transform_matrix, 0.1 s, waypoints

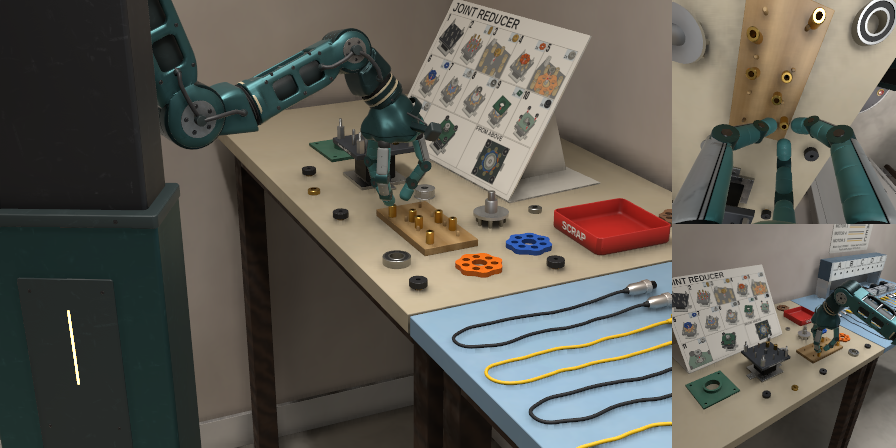R 311 -357 904, 0 0 -100, -26 96 0, 21, tips 0 -19 153, 16 9 152, -16 9 152. Base. Camera -1222 -441 1477, 92 11 -38, 10 -99 -3
matrix: -0.964 -0.264 -0.001 0.311 -0.264 0.964 -0.005 -0.357 0.002 -0.004 -1.000 0.904; gripper: 0.021; thumb: 0.000 -0.019 0.153; index: 0.016 0.009 0.152; middle: -0.016 0.009 0.152
base: 0.000 0.000 0.000

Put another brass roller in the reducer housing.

matrix: -0.966 -0.259 0.002 0.310 -0.259 0.966 0.002 -0.357 -0.003 0.001 -1.000 0.891; gripper: 0.020; index: 0.017 0.010 0.153
